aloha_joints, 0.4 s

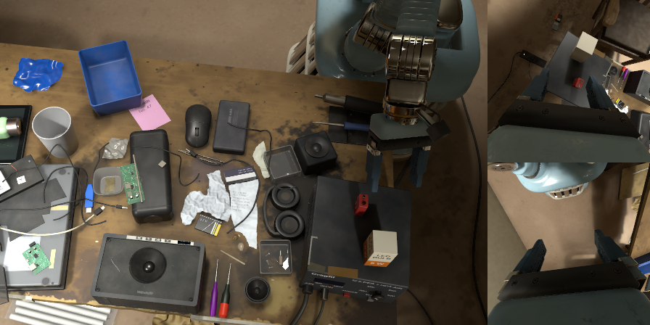R joints -87 23 -51 63 2 114 38, 313 6 294, 0 0 -100, 0 100 0, 94. L joints 69 -5 -6 67 -19 66 -148, 101 755 240, -10 57 -82, 96 27 8, 72. Torso joints 235. Camera 349 1194 1092, 2 -46 -89, -99 -10 3
[1.207, -0.093, -0.111, 1.162, -0.336, 1.158, -2.590, 0.77, -1.524, 0.399, -0.882, 1.108, 0.031, 1.990, 0.659, 1.00, 0.235]

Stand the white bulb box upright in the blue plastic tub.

[1.208, -0.015, -0.182, 1.112, -0.216, 0.989, -2.904, 0.77, -1.524, 0.399, -0.882, 1.109, 0.031, 1.990, 0.659, 1.00, 0.235]
